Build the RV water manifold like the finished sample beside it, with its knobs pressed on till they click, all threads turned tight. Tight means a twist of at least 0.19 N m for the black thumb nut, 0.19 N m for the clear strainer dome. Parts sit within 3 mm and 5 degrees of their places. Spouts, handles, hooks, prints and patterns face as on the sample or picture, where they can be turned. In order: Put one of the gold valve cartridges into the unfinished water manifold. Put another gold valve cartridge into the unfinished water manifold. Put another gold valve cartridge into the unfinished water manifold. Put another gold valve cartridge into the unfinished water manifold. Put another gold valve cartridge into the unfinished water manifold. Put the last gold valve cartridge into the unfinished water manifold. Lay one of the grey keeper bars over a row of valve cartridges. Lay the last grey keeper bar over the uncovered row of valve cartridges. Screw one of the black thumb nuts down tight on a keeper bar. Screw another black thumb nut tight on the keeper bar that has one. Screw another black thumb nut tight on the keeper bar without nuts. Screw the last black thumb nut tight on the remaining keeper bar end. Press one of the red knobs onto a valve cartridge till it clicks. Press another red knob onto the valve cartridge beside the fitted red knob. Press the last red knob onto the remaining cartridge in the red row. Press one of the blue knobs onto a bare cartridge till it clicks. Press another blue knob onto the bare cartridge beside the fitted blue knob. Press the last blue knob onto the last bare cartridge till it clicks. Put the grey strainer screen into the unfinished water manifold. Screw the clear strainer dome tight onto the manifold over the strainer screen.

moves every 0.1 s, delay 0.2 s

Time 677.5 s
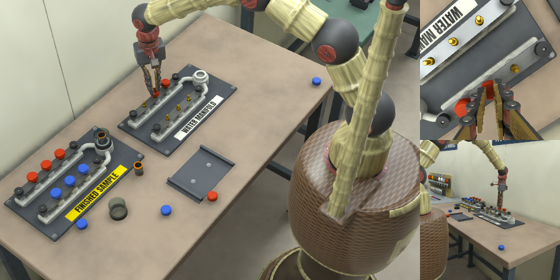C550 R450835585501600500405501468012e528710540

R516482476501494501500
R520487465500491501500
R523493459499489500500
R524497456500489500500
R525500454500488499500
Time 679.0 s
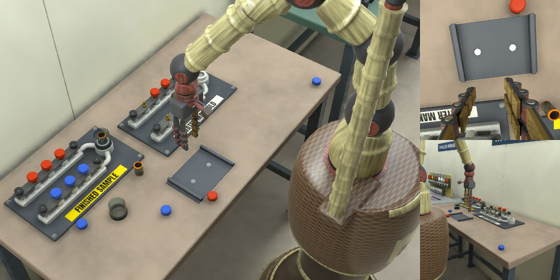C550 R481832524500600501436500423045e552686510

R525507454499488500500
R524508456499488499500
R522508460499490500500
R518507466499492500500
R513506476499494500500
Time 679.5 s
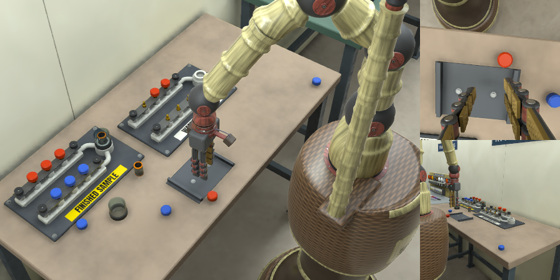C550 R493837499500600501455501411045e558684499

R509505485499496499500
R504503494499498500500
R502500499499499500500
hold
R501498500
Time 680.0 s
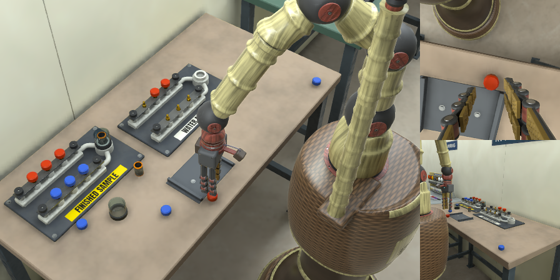C550 R498840490499600501462501407045e559684495

R501500499
R500506499
R500514499
R500522499
R501526499500500500460
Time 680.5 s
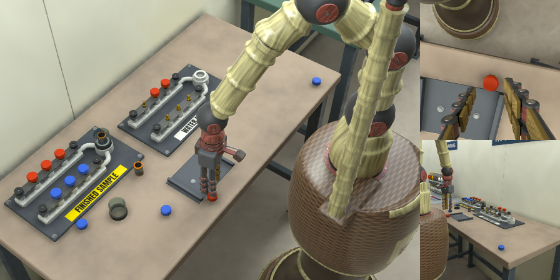C550 R498842490500600500462500407045e557685495

R502522500500500501460
R502515500500500501460
R502507500
R502501500500500500460
R501498500500500500465
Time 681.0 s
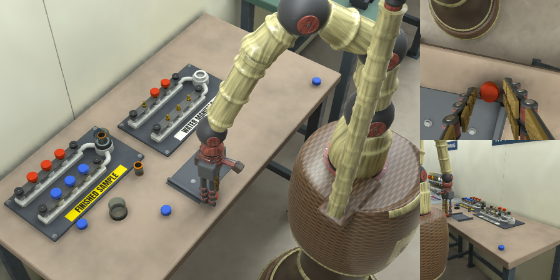C550 R498853489500600500462500407039e549691494

hold
hold
hold
R501491500
R501483501
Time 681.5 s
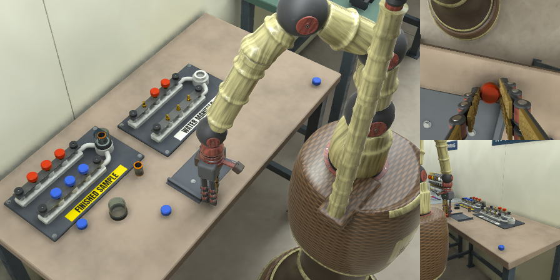C550 R498854489500600500462500407030e548692494

R499477504
R496476510500499500500
R487476521500496500500
R479477531500494500500
R474480539500493500500
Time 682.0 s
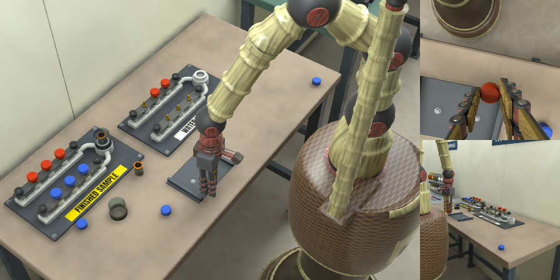C550 R496845492500600500463500407030e553688495

R472482543500492500500
R472484544501492500500
R472485544501492501500
R472487545501491501500
R471488545501491501500
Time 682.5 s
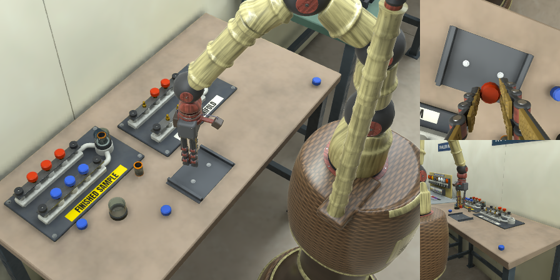C550 R481835514500600499476499403030e551687504

R471489545501491500500
R470490545501492500500
R471490546501492501500
R471491546501491501500
R471492546501491501500
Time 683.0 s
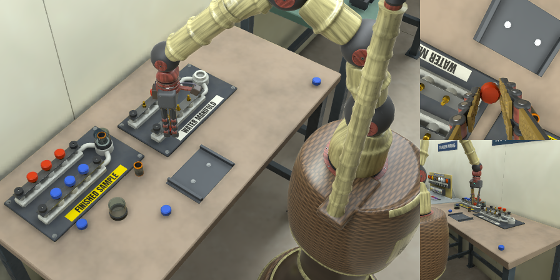C550 R465830538500600499492499400030e543691515

R470494545501492501500
R470496545501492501500
R472498543501492501500
R477501538501493501500
R482505529501494501500
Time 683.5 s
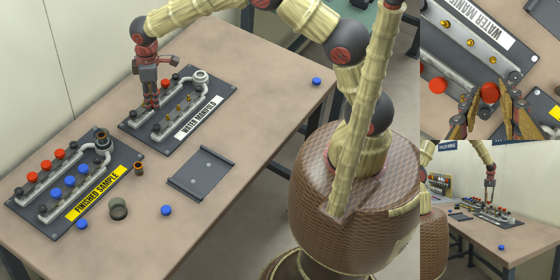C550 R449828563500600500508500400030e533700527

R490508517
R496509507
R500505501
R502501500500499500500
hold
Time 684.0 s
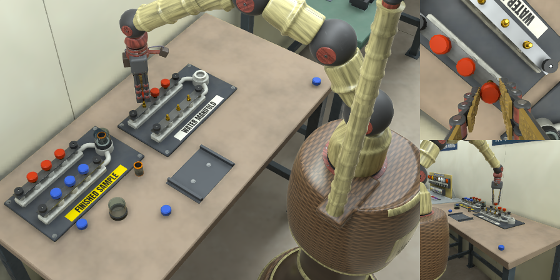C550 R442832574500600500515500401030e526709534

hold
R501502500
R501505500
R501508499
R501507500
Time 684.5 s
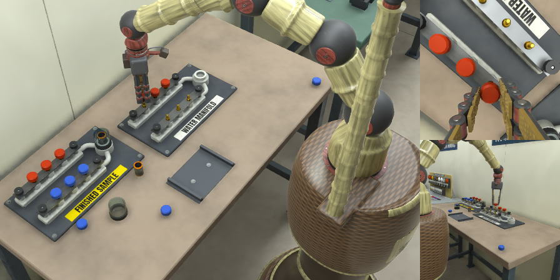C550 R442833574500600500515500401030e525710534

R502507500
R502507500
hold
hold
hold
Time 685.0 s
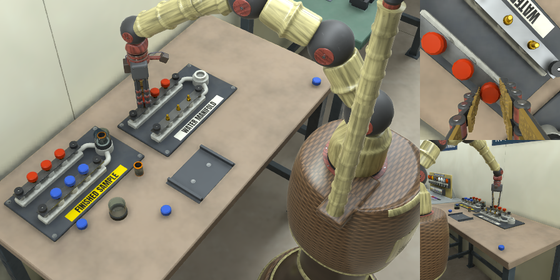C550 R442838574500600500515500401030e524712535

R502500500500500500510
hold
hold
hold
hold
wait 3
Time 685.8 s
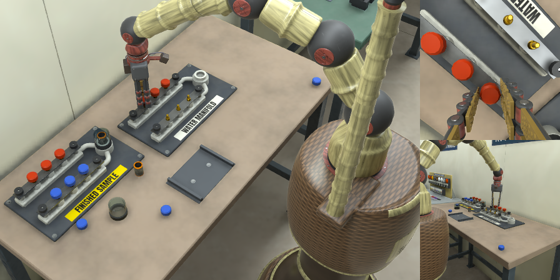C550 R442838574500600500515500401037e524712535

R502497499
R501493499
R501489500
R501486500
R502488500
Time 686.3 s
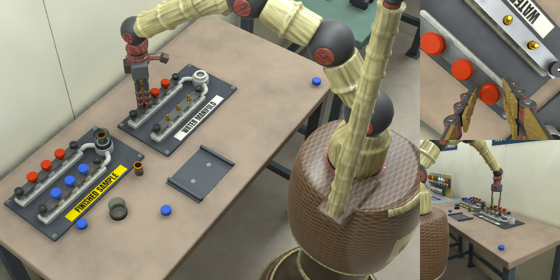C550 R442837574500600500515500401040e524712535

R502491500
hold
hold
R501499500500500500472
hold
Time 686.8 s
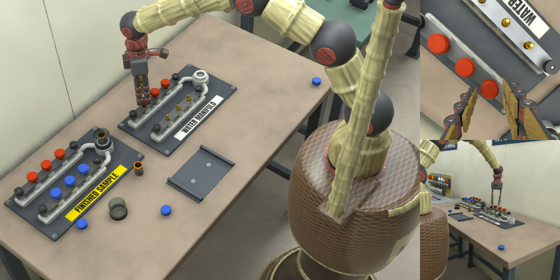C550 R442833574500600500515500401040e525710534

R502498500
hold
hold
hold
hold
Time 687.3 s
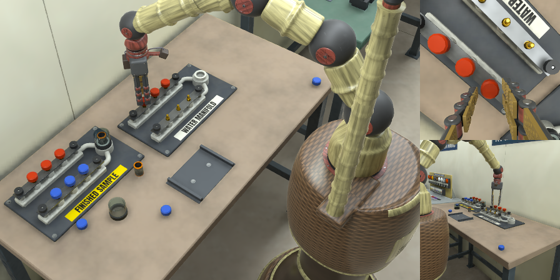C550 R442833574500600500515500401036e525710534

hold
hold
R502501500
R502504500
R502504500
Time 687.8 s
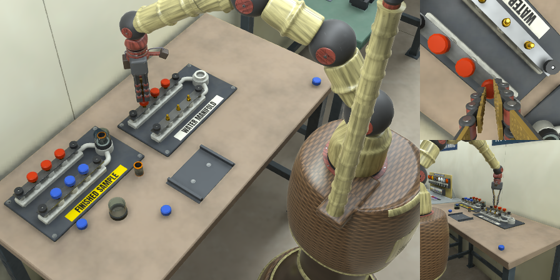C550 R442833574500600500515500401012e525710534

R501500500
hold
hold
R502506499
R502511499
R503516499
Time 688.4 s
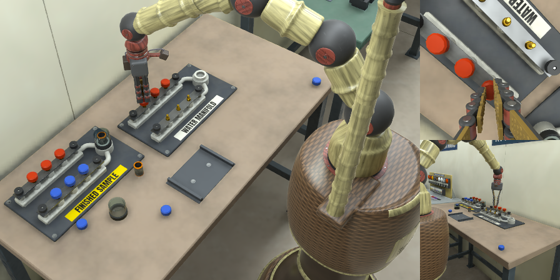C550 R442835574500600500515500401012e525710535

R503520499
R502520499
hold
hold
R502510500
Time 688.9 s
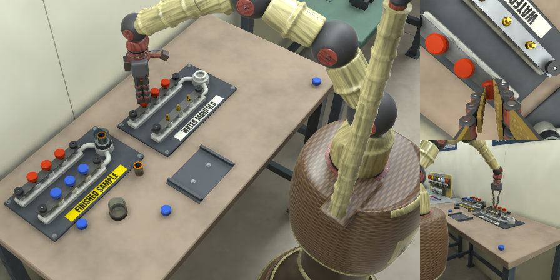C550 R442835574499600501515501401012e524712535

R501499500
R501491499500501500500
R500485495500501501533
R499479483500502501500
R496480470500504501500
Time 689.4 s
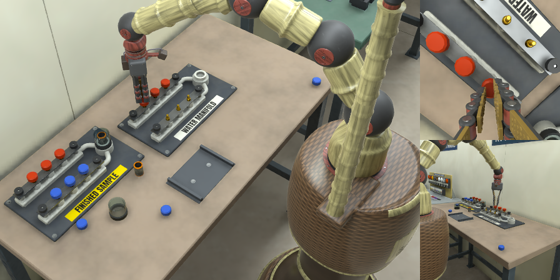C550 R441834574501600500515500401012e524711535

R489485458500506501500
R484491451500507500500
R482494447500508500500
R483496446500508500500
R484497446500508500500
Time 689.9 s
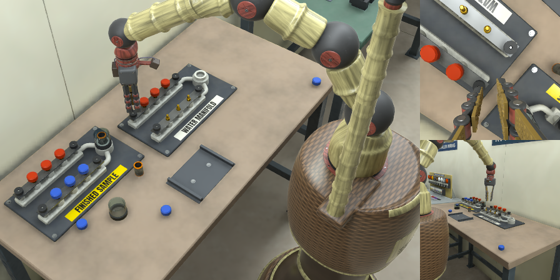C550 R435827554500600500505500400026e524706526

R484498446499507500500
R483499446499507500500
R483500446499508500500
R483501446499508501500
R483501447500508501500
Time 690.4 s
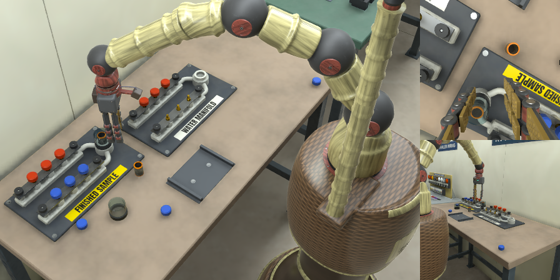C550 R425827525500600501491501400045e519708512

R484503447500507500500
R484504446499507500500
R484506446499508501500
R483506447499508501500
R484508447499507501500
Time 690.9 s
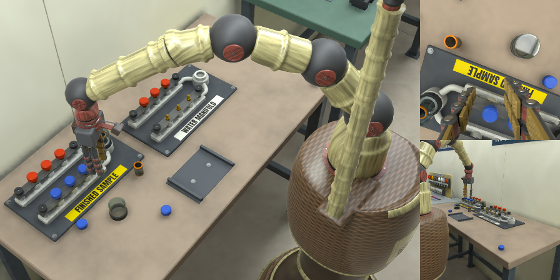C550 R415829497501600501477501403045e513714499

R484510448500507501500
R486512453500507501500
R489513461499506501500
R493513475
R497512488499502500500
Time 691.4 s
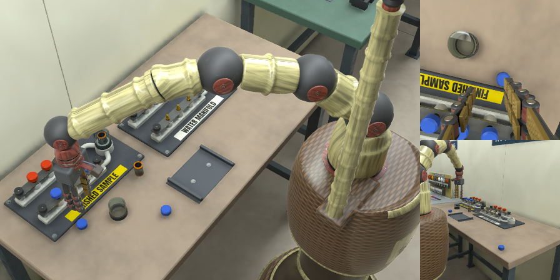C550 R406835470500600501464501407045e505726485

R500506496
R501500499
hold
hold
hold
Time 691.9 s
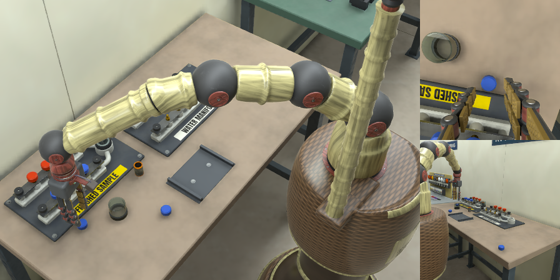C550 R404840465500600500461500408045e502732481

hold
hold
R503498501
hold
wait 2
R501506501
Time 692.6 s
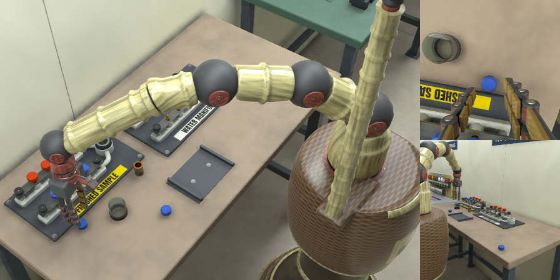C550 R404840465500600500462500408045e502732481

R500515502
R500524502
R500525501500500501460
R502521500500500501460
R502513500500500501460
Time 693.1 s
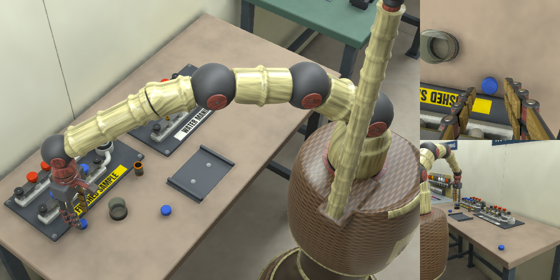C550 R404846465500600500462500408045e501736482

R502506500
hold
R502498500500500500460
hold
hold
